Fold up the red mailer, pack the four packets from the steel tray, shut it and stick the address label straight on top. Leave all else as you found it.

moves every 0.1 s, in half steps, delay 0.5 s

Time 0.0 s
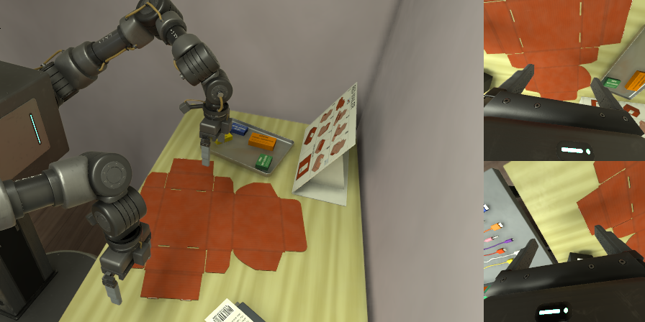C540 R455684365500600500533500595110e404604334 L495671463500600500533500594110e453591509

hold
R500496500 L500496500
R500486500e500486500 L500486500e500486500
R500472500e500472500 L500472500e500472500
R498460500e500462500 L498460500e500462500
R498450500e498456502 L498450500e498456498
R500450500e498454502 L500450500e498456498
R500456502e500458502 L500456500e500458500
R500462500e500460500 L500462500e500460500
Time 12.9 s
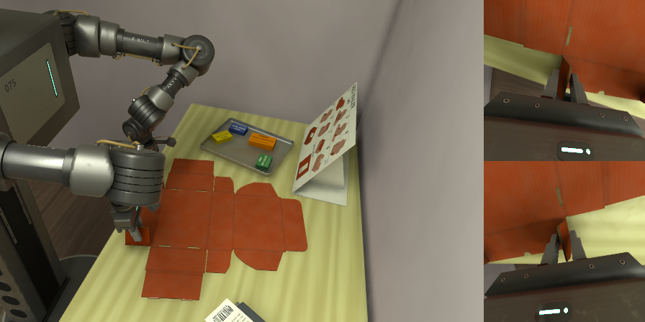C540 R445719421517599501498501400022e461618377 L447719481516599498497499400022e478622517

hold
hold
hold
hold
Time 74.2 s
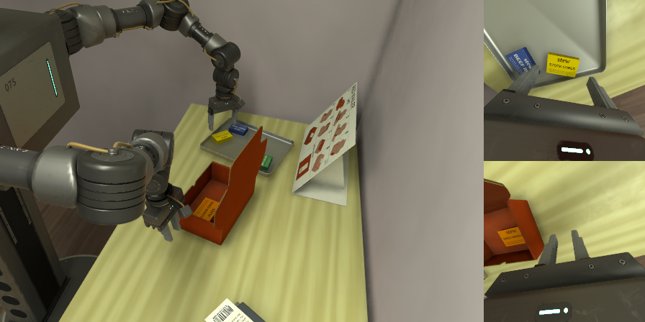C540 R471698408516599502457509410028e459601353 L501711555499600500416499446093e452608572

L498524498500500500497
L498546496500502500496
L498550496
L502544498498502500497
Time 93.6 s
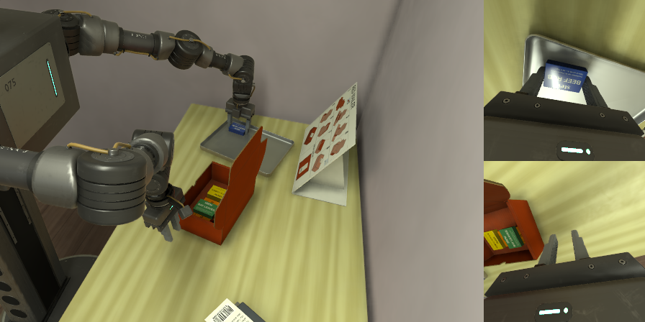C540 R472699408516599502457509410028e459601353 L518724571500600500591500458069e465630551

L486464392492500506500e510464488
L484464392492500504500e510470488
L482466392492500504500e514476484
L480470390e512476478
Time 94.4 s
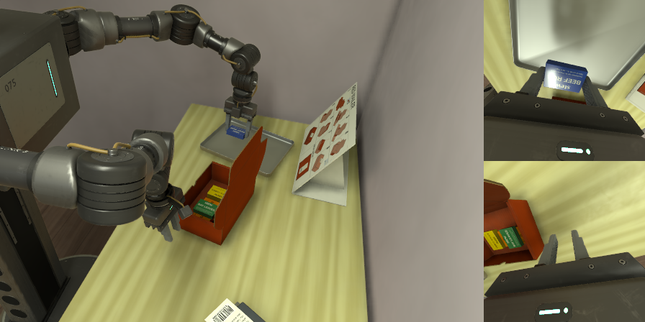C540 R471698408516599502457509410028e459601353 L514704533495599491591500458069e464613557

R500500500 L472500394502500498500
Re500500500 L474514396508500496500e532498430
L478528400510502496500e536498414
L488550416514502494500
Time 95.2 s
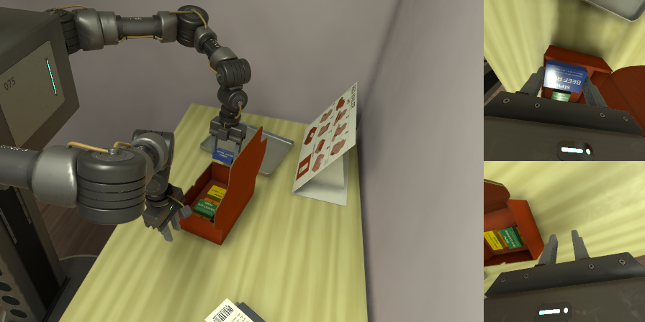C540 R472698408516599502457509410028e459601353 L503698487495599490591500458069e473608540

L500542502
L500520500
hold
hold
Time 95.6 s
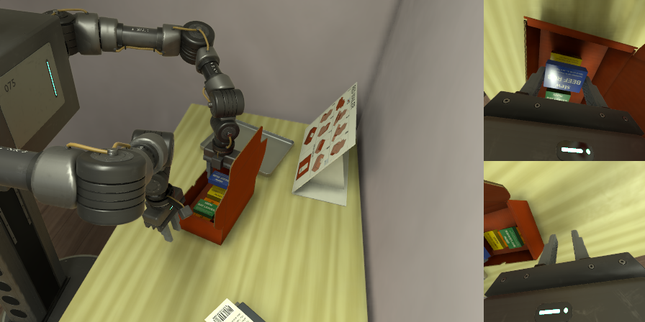C540 R472698408516599502457509410028e459601353 L502712473499600500590501457069e478616522

hold
R506488500498492500500 L500500502500500500512
R514474500498482500500 L500494502
R520464500498474500500 L500462500
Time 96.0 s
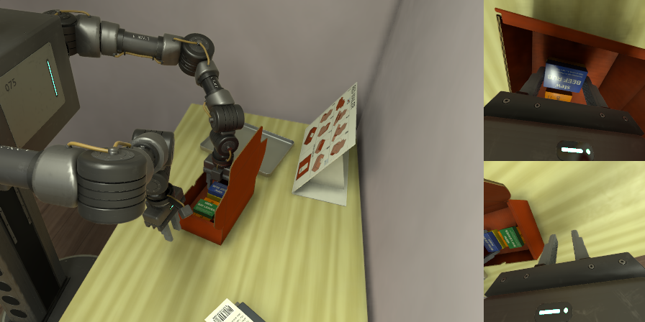C540 R472698408516599502457509410028e459601353 L502722474500600500590500457069e477622520

R522460500496472502500 L500426502500504498500
R524456500496470502500 L504404512496524494500
R524456502496468500497 L506400526494548490500
R526456502496466500500 L514400534492570486500
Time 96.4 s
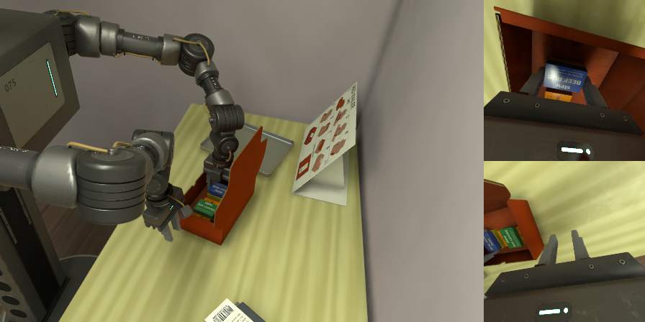C540 R472698408516599502459508409028e459600353 L502722473500600500590500457069e477622520

R526458502496464502500 L520406536494582484497
R528460502498464502500 L526414534496586482500
R528462502498462500500 L532422528498588482500
R528462502496462500500 L536430524502588482497
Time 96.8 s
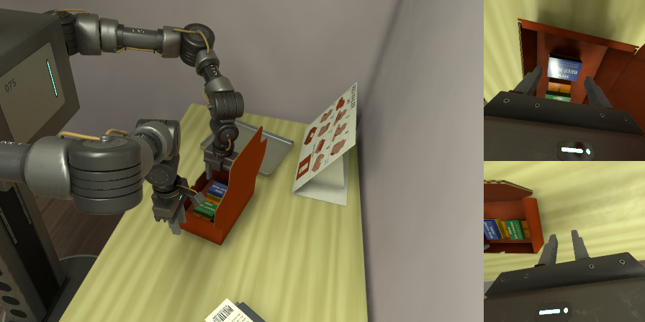C540 R477689408515599503478506403028e458594353 L502709474502600499587498451081e477614525

R528464504496460500500 L540436522504586482500e482452524
R528466504498460500500 L542444520506588482497e486454512
R526472506498460502500 L544452516508588484500
R526474506498460500500e496474518 L546460512512590484497
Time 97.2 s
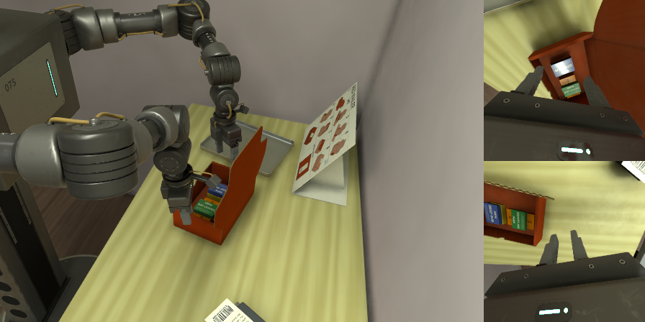C540 R482680408513599504504504400025e457587353 L506689482511599491546487412078e473599539

R524480506498460500500 L548468508512588486500
R524482506498460500500 L546476508514588488497
R522488508498460500500 L544482506514588490500
R520492508498460500500 L542492504514588494497
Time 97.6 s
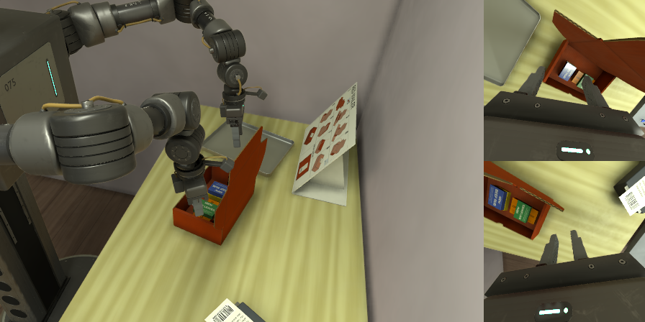C540 R488673409511599505532501405025e456581354 L515675487516597484482487402072e469589545

R518498508500460500500 L540498504514590496500
R518504508500462500500 L532504502514590498497e522504430
R516508508500462500500 L526510502512588502500e524518424
R512512508500466500500 L516520502510582506497
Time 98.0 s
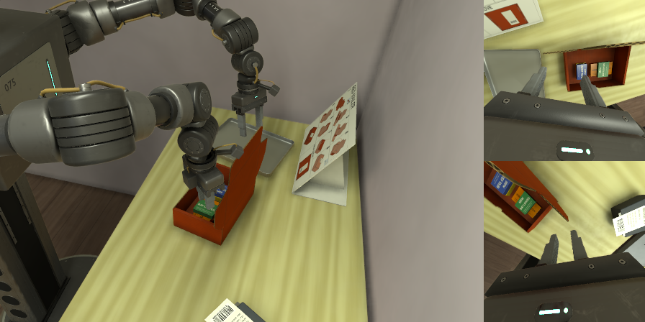C540 R493668410509599507559500419025e455577358 L525668489514597482426499433066e470583540

R508514508500472500500 L512520504508572508500
R504510502500484500500 L506510502506544504497
R500502500500494500500
L498500500500504500497
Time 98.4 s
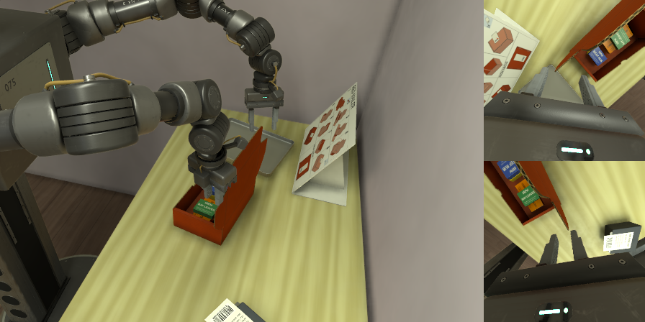C540 R498667412506599508580500440025e456576362 L533667490507599485400506493060e473581527

L498500502
R500500502 L498500502500500500497
L500500500
L500500498500500500497
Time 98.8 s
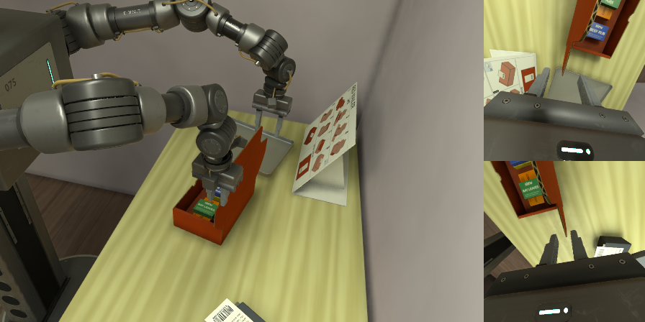C540 R500670413504599509590500457025e456577365 L536670490496599490409500541054e477585512

hold
L498500500500500500497
hold
L500500500500500500497
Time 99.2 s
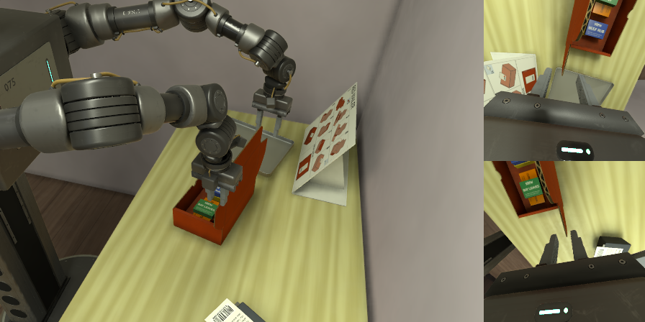C540 R500670414504599509591500458025e456577365 L536670490496599490410500543048e477585511

hold
L500498500500500500497
hold
L500500500500500500497
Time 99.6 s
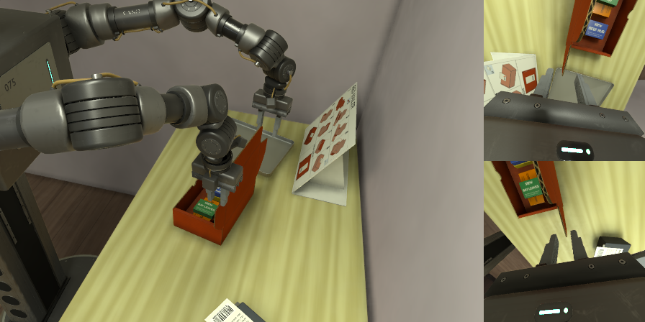C540 R500670413504599509591500458025e456577365 L536670490496599491410500543042e477585511

L500500500
L500500500500500500497
hold
R500508500 L500508500502498500496
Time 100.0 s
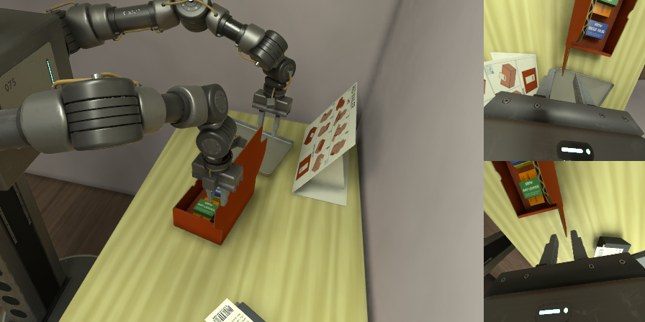C540 R500670413504599509591500458025e456577365 L536670490496599491410500543036e477585511

R502522498496500504500 L500522500506498500500
R504536498494498506500 L500536500508500500500
R504542500494498504500 L502542500506500498500
R502534500496500502475 L502534500504500498474
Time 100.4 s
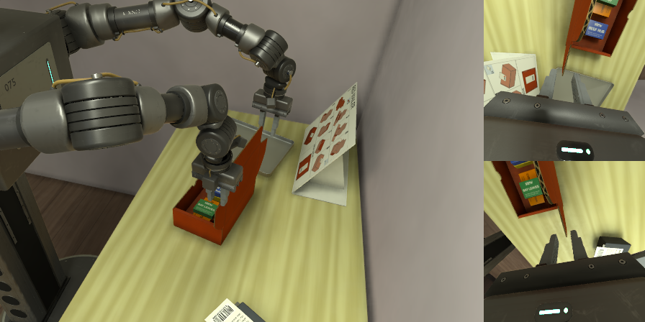C540 R500670414504599509591500458025e456577365 L536670490496599490410500543030e477585511

R498516500 L498516500
hold
hold
hold
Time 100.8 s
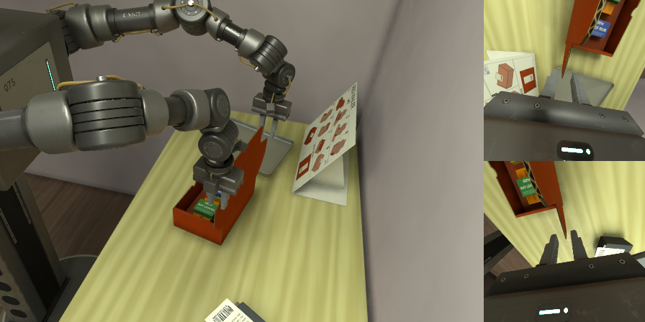C540 R500674413502600507591501458025e458580368 L536674490496600494409499542026e477587509

R500500500 L500498500
R498500496500506500500 L494498498502490500500
R494500488500520500500 L482498490502472500500
R490500480500532500500 L472498482502456500500
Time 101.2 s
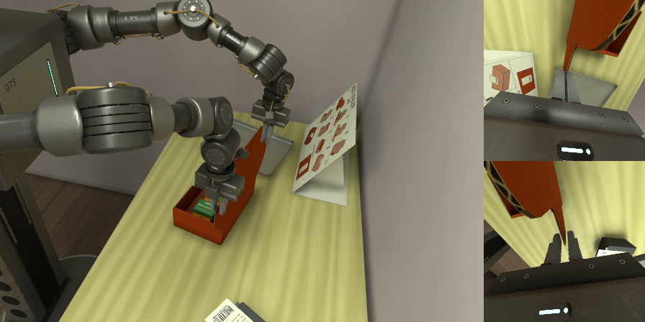C540 R500679413501600505591501458007e459583370 L536679490496600496409499542002e478590509

R488500478500540500500 L466498476502446500500
R490500478500544500500 L462500472500442500500
R492500480498544500500 L462500470500442500500
R492500482500544500500 L462500466500442500500
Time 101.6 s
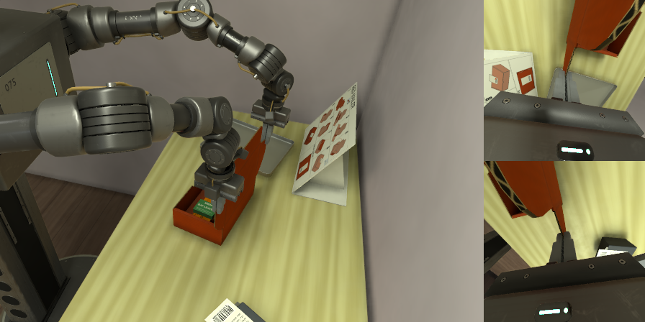C540 R500679413501600505590502457002e459583369 L536679490496600496408498540001e478590509

R492500482500544500500 L462498462500442500500
R492500482500544500500 L462500458500442502500
R494500482500544500500e498500488 L464500456500442502500
R496500484500544500500 L466500454500442502500
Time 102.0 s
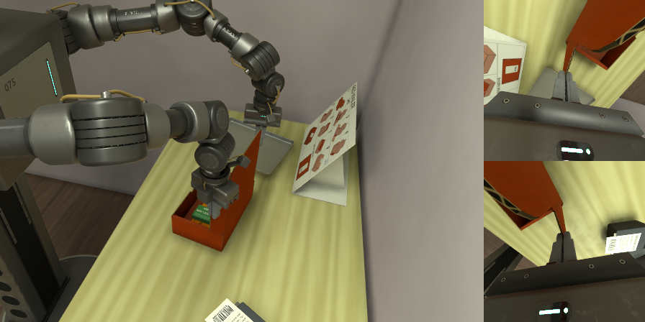C540 R498679408502600504575501434002e458584363 L529679486499600496400499504001e477589517

R498500486500544500500 L466500454500442502500e502496482
R500500486498544500500 L468500450500442502500e502490474
R502500486498544500500 L470498448502442500500e504492462
R502500484500544500500 L472498444502442500500e504494458
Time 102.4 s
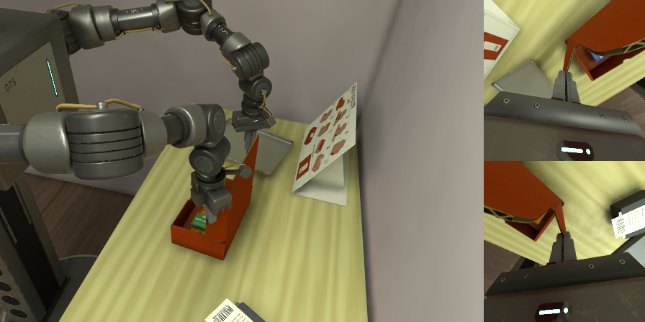C540 R496679405503600503551501414002e458585358 L521679478502600496408500462001e477590520

R504500486500542500500 L476498444500444500500e504498456
R506500486498542500500 L480500446500444500500e502498456
R506500488498538500500 L482500448500448500500e500492454
R496504492498528492500 L480504462498460494500
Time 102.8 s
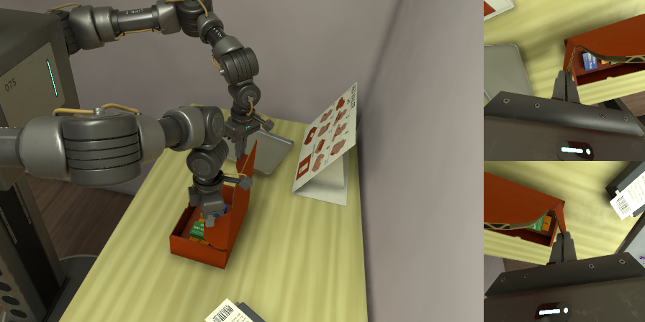C540 R495679402504600501521501402002e457586356 L514679469503600497432500427001e477590517

R478514498496514476500 L470514484496480478500
R462524506494504462500 L460522502494494464500
R456530508492502458500 L454528510492500458500
R458534508492500456500 L458532510492500456500
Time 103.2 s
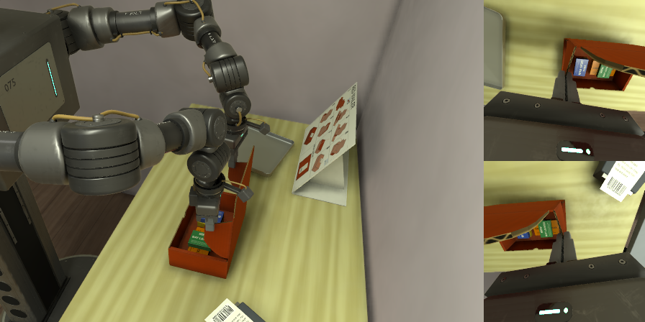C540 R496679398504600500489500401002e457587354 L509679457504600499468500405001e478590508

R462538506492500456500 L462536508494498456500
R466540502490496458500e518512578 L468538508496502458500
R468542498486488460500e518510608 L474538512500512460500
R476532496486486470500e514516600 L480528512504514468500
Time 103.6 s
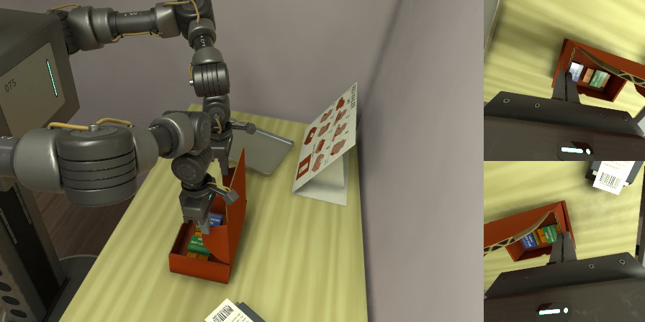C540 R493681398519598496476501403002e457589350 L503681453520598497486500401001e478590510

Re506510558 L490514508
R498506498 L500502500502502498500
R500504498500500500500
hold
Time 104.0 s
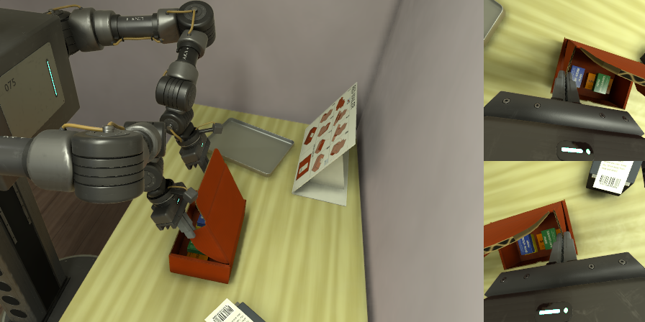C540 R484688399550586490478502402002e459593358 L495689454551586491485498401001e479597509

hold
R500502500500500500518
hold
hold
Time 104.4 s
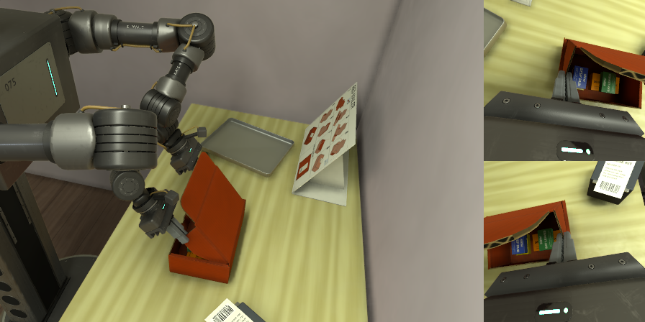C540 R481692399562578489484498401002e461594371 L492693456562578488478502402001e479602503

hold
hold
hold
R496492502500502502500
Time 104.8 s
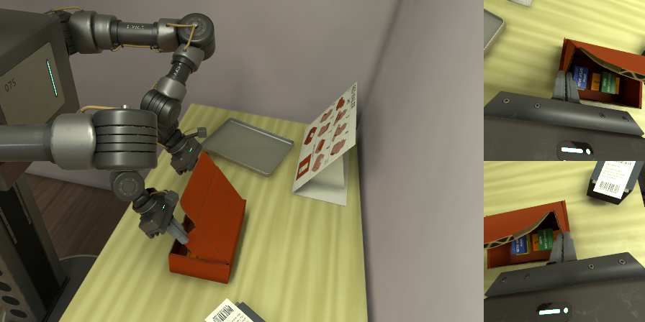C540 R481692399562578488484498401002e461594371 L492693456562577488478502402001e479602503

R486478504504502510500
R478468506506504516500
R476464506506504518500
R478472494504502516500
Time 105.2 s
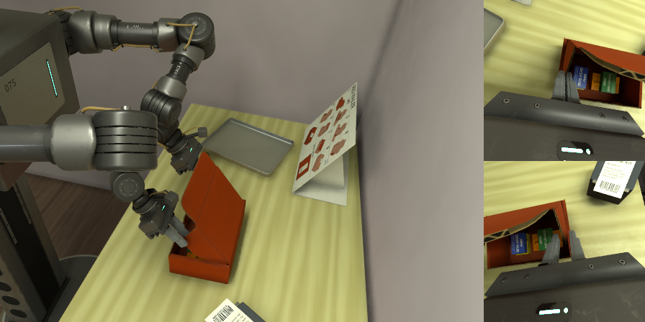C540 R481693399562578489484498401020e461594371 L492693456561578488478502402001e479601504

R484486466502502512500
R490500440502502510500
R492506424502500508500
R490506422502500508500
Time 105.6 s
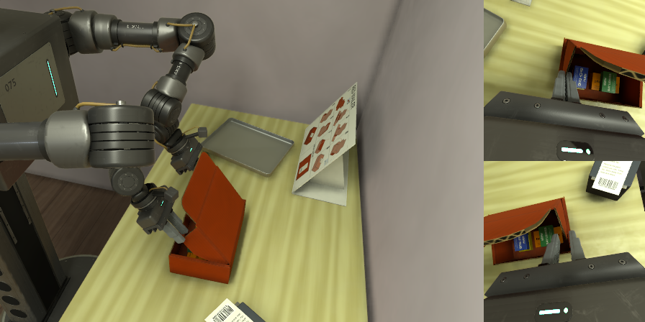C540 R479689400557582489483499402020e460589369 L492693456561578488478503402001e479601503

R490504428502500508500
R492502450512502512516
R496496484534508520500e437512374
R500488510556514526500e421524368
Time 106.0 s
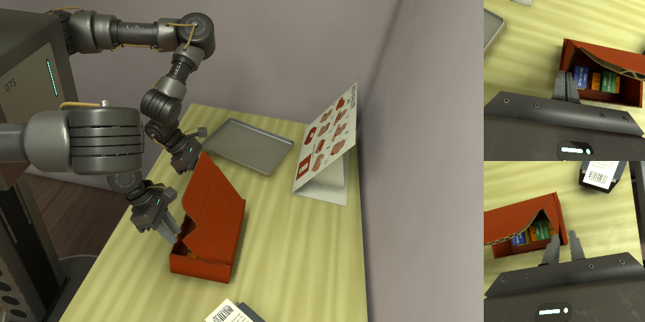C540 R475685394548587490481500402020e457585357 L492693456561578488478503402001e479601503

R504480520566516528500
R504476524572518528500
R504474524574518530500
R506472524574518530500
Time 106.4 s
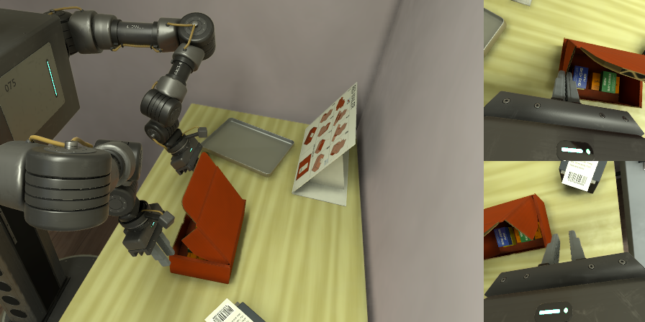C540 R473686379542591494481503402020e450587334 L492693456561578488478502402001e479601503

R506472524574518530500
R508472524574518532500e452562464
R510470526574516532500
R512470530574518532500
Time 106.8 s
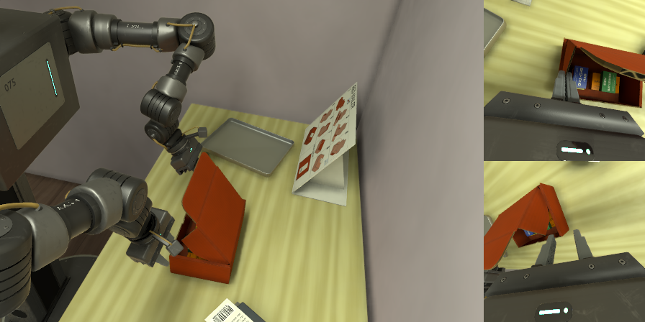C540 R473683382526591532466539415036e432594309 L492693456561578488478502402001e479601504

R514472532572518532500
R516472532570516530500
R516474532568516528500
R514482534554514522500
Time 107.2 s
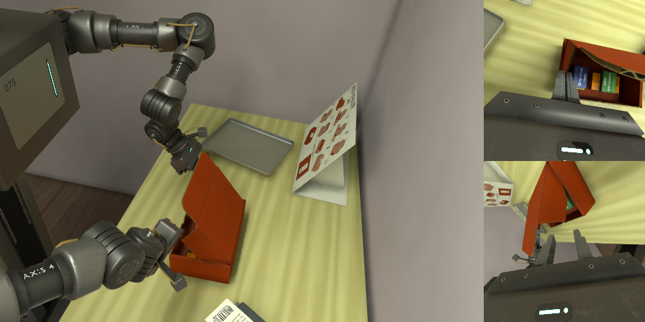C540 R475677387516567572445567450036e419607297 L492693456561578488478503402001e479601503

R510490536528508512500
R508496544
R506500544e526508520
R504502536500500502464
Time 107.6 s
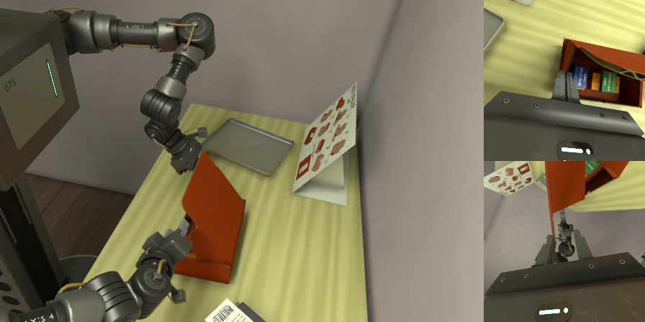C540 R478671393516525595427568494036e414624296 L492693456561578488478503402001e479601503

R502500518
hold
R500500500
hold
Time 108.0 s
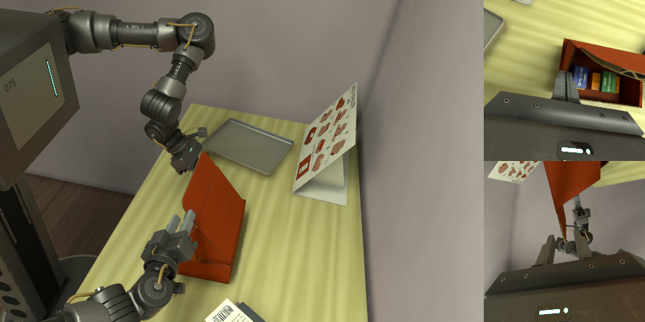C540 R481668400521503598421559515036e415636300 L492693456561578488478503402001e479601503

hold
R498504500500498500500
hold
hold
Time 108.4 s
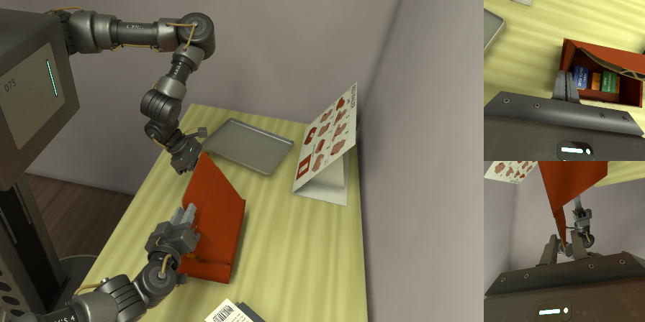C540 R481668405521503598420558515018e418637302 L492693456561578488478503402001e479601503

L500498500500498500519
hold
hold
hold
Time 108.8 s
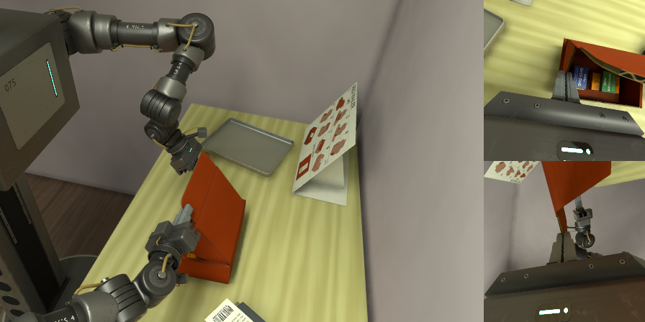C540 R482668405521503598421559515002e418636302 L492693456562578488478503402001e479602503

hold
L492488502500500506500e498476504
L480474502500498514500e496452504
L474464502500496518500e494444508
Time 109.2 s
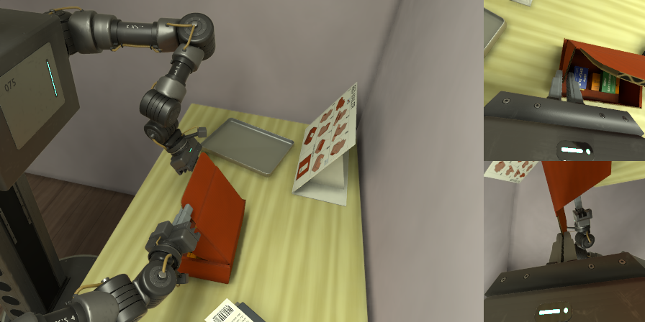C540 R482668405521503598421559515002e418636302 L492693456562578489479503402017e479601503

L476466504500496520500e492452514
L490480524502498516500e494470544
R500502500 L506496550502498512500
L516504570500500510500
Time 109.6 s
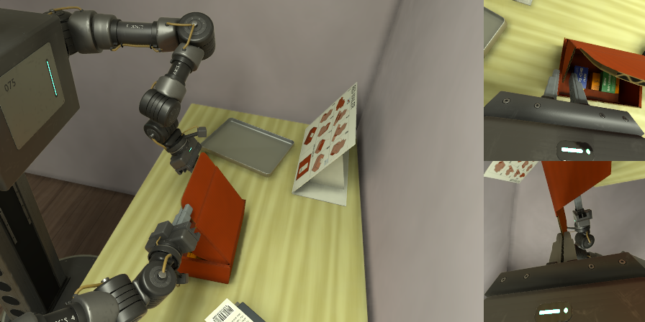C540 R482668405521503598421559515002e418636302 L492692456561579489479502402020e479600503

L516506576500500508500
L516506572502500508500
L518506564502500508540
R496504502500500498500 L542512532500500506540
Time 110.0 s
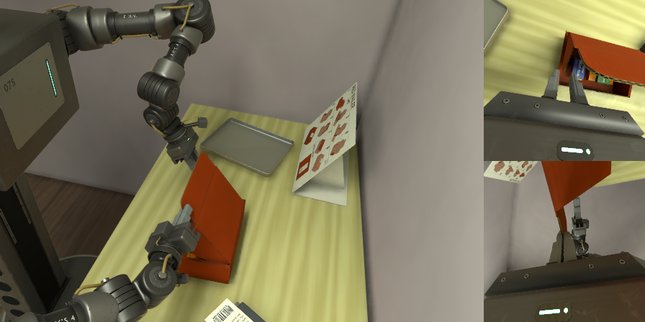C540 R482668405520503598421559515002e418636302 L487685458551586491481501402020e478590507

R494508502500500496500 L570520498500500502540e500516508
R490510502500500494500 L592526478502500502540e510522480
R490512500500500494500 L598528470502500502540e512528472
R488514500500500492500 L602530470500500502537e514528462
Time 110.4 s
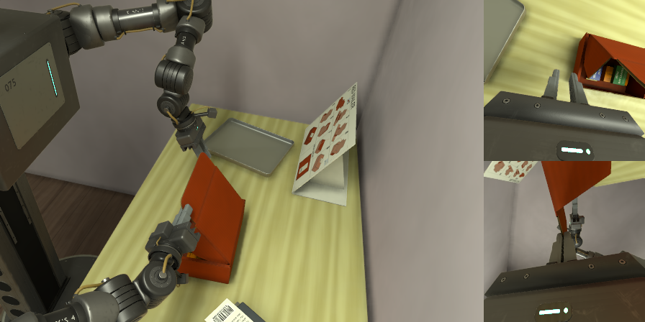C540 R482668405520503598421559515002e418636302 L491686473545589492481500402020e475592528

R488514500498500492500 L600530470
R488514500498500492500 L590530454500500500500
R488516502498500492500 L574530432
R486516502498500490500 L542526410500500496500
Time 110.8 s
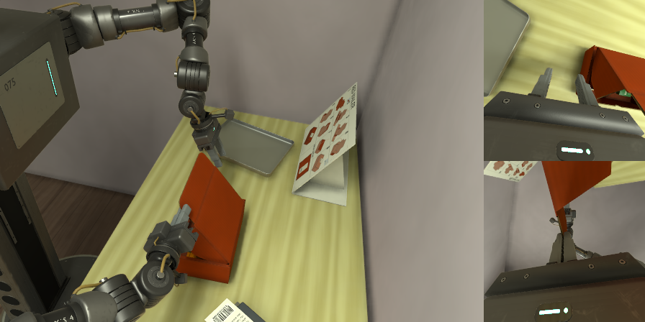C540 R480669405521503598423562515002e417637302 L504690476542590492481501402053e475595533

R486516500498500490500 L510520396498500494500
R488516500498500492500 L490514388498500492500
R488516500498500492500 L480514388
R488516502498500492500 L478514390500500494500e492520400
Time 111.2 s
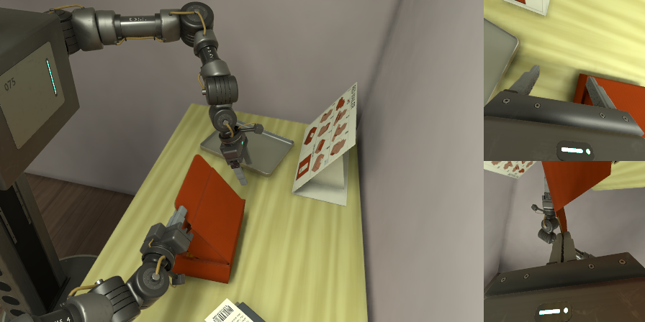C540 R478671406521503598427567514002e416638302 L524697468540591493481500402090e478602523

R488516500498500490500 L478514388498500492500e486518398
R490516500498500490500 L480512390498500492500
R490516502498500492500 L480514394500500494500
R490516502498500492500 L480516404500500494500
